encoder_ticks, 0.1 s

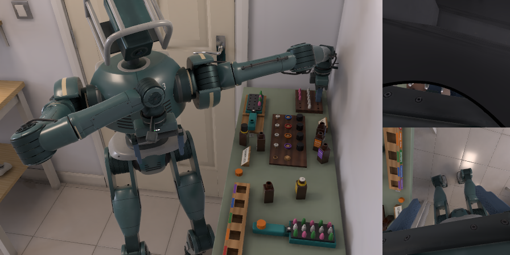R joints 108 12 -78 112 -68 97 -76, 288 20 242, 0 0 -100, 0 -100 0, 110. L joints 133 75 80 65 66 66 109, -99 742 30, -1 1 -100, 91 -42 -1, 15. Torso joints 372. Base. Camera 1098 -28 952, -78 14 -61, 23 97 -7
3272,2181,1163,3327,1276,3156,1184,110,3565,2905,2953,2787,2795,2797,3289,15,372,0,0,2048

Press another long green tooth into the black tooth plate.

3273,2181,1163,3327,1276,3156,1184,110,3565,2905,2953,2786,2795,2797,3289,6,372,0,0,2048
